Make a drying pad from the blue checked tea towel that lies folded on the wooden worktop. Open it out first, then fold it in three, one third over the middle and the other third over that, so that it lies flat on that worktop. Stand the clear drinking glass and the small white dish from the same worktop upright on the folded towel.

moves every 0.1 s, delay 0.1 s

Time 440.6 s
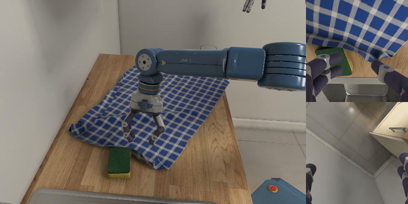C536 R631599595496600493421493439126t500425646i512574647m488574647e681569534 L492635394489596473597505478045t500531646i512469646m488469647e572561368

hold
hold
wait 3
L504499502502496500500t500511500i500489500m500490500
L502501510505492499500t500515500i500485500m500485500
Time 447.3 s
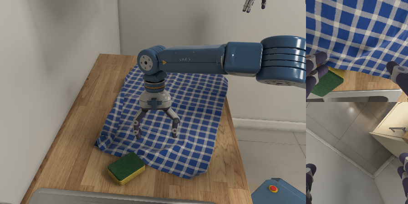C536 R631599595496600493421493439126t500425646i512574647m488574647e681569534 L503637401506598479599492488093t500556645i512446646m488446647e571560371

L490497478502518497500
L490497478503518498500
L491497479503517499500
L491498479503517501500
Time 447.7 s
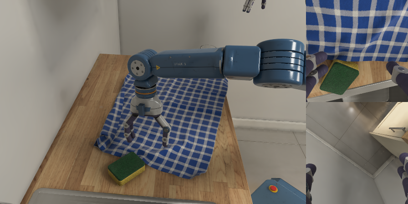C536 R631599595496600493421493439126t500425646i512574647m488574647e681569534 L496637394504598482592489463093t500556645i512446646m488446647e570562372

L492498479503517502500
L492497479501517504500
L493497480499517505500
L495497481498516507500
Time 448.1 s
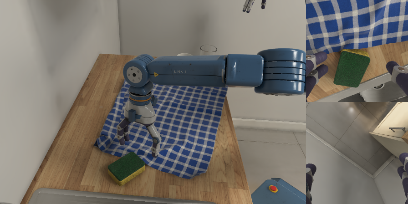C536 R631599595496600493421493439126t500425646i512574647m488574647e681569534 L490637387496599484581494441093t500556645i512446646m488446647e570565368

L497498483498514507500
L499498485498511506500
L501498486498508504500
L505498490499504503500
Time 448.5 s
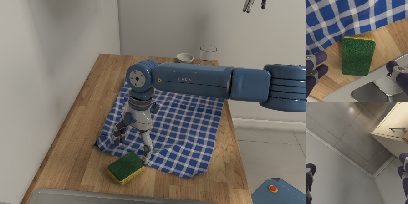C536 R631599595496600493421493439126t500425646i512574647m488574647e681569534 L485637383485597484568499427093t500556645i512446646m488446647e572569361

L507498493
hold
hold
hold
hold
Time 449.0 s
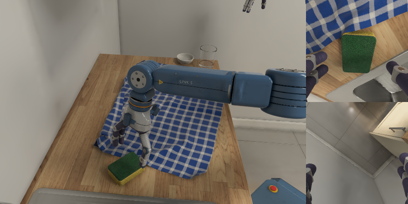C536 R631599595496600493421493439126t500425646i512574647m488574647e681569534 L484637382482597484566499425093t500556645i512446646m488446647e573571359

L509498495
hold
hold
L509498494
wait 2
L506511491
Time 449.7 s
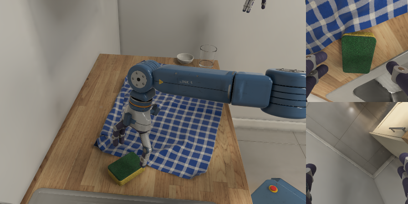C536 R631599595496600493421493439126t500425646i512574647m488574647e681569534 L484637382482597484566499425093t500556645i512446646m488446647e573571359

L503525489
L501531487
L501527489
L504515491
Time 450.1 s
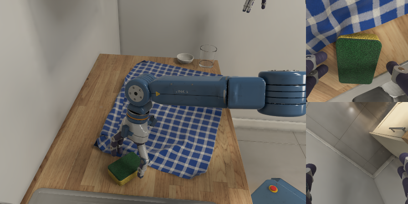C536 R631599595496600493421493439126t500425646i512574647m488574647e681569534 L482647380483597483567499425093t500556645i512446646m488446647e571573361

L507503494
hold
hold
hold
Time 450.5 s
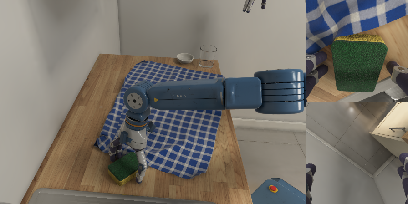C536 R631599595496600493421493439126t500425646i512574647m488574647e681569534 L482650379482597484566499425093t500556645i512446646m488446647e570573363

hold
Lt500486500i500512500m500511500
hold
Li500512500m500511500
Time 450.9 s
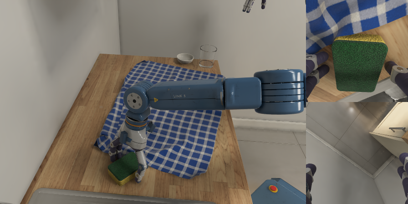C536 R631599595496600493421493439126t500425646i512574647m488574647e681569534 L482650379482597484566499425081t500549646i512451647m488450647e570573363

Li500512500m500511500
Lt500498500i500511500m500512500
Lt500497500i500505500m500505500
Lt500491500i500505500m500505500
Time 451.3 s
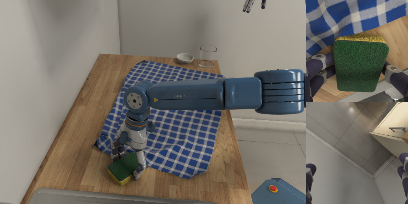C536 R631599595496600493421493439126t500425646i512574647m488574647e681569534 L482650379482597484566499425062t500543645i512464647m488463647e570573363

Lt500498500i500502500m500502500
Lt500496499i500505499m500505499
Lt500496499i500505499m500506499
hold
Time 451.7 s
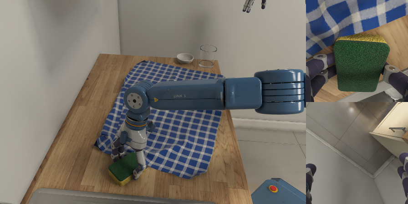C536 R631599595496600493421493439126t500425646i512574647m488574647e681569534 L482650379482597484566499425057t500540645i512466646m488465647e570573363

Li500504500
Li500504500
Lt500496500m500504500
Lt500495500
L508494495500498500500
L508488496500493500500i500504500
L507487496500488500500m500504500
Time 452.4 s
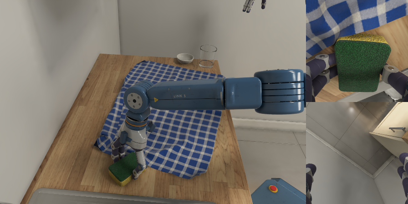C536 R631599595496600493421493439126t500425646i512574647m488574647e681569534 L482650379483597484567499426053t500538645i512468646m488467647e570573363

L506491496500484500500m500504499
L505495496499483500500t500495499m500505499
L505497497500482500500i500504499
L505497497500482500500
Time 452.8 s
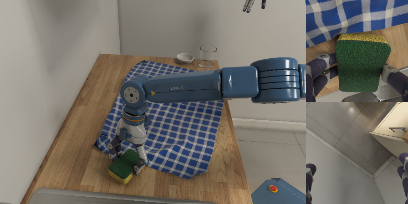C536 R631599595496600494421493439126t500425646i512574647m488574647e681569534 L481647379486597480581499441052t500538645i512469647m488468647e568570369

L505497497500482500500
L506498497499482500500
L506499497500482500500
L506501497500484500500
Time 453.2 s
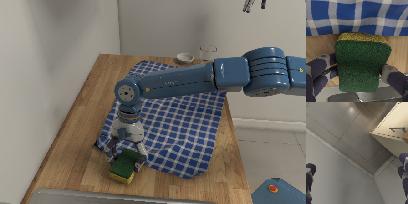C536 R631599595496600494421493439126t500425646i512574647m488574647e681569534 L481647380492597477593499463051t500537645i512470646m488469647e565570377

L506505498500488501500
L507506497500493501500
L507502496500497500500
hold
